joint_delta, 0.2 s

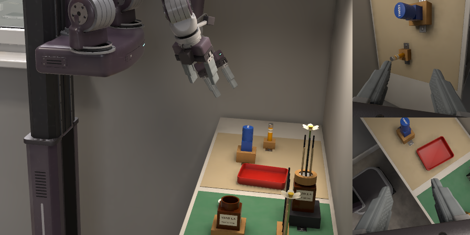R joints 22 10 23 124 62 30 35, 385 -215 1173, 28 36 -89, 90 -43 11, 60. L joints -13 27 39 118 0 -40 88, 422 103 1053, 56 -13 -82, -79 23 -57, 60. Torso joints 914. Base. Camera 571 -1777 1596, -15 93 -33, 99 17 2

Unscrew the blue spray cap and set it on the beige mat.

R457573423497357460719500 L483525454459493620446500 B500500500
